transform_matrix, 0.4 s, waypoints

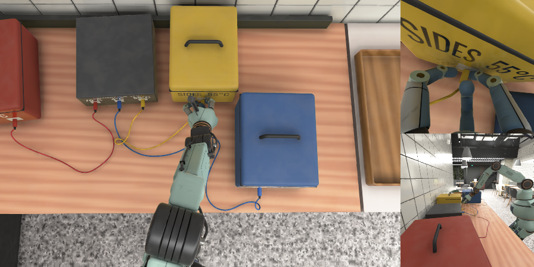R 678 139 47, 68 23 -70, 29 -96 -3, 23, tips 0 -29 139, 7 6 147, 18 -11 96. Base. Camera 377 38 1192, 17 6 -98, 41 -91 2
matrix: 0.678 0.290 0.675 0.678 0.182 -0.956 0.228 0.139 0.712 -0.032 -0.701 0.047; gripper: 0.023; thumb: 0.000 -0.029 0.139; index: 0.007 0.006 0.147; middle: 0.018 -0.011 0.096
base: 0.000 0.000 0.000

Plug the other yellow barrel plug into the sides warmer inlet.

matrix: 0.674 0.312 0.670 0.677 0.198 -0.949 0.244 0.137 0.712 -0.032 -0.702 0.046; gripper: 0.026; index: 0.009 0.011 0.146; middle: 0.018 -0.011 0.095
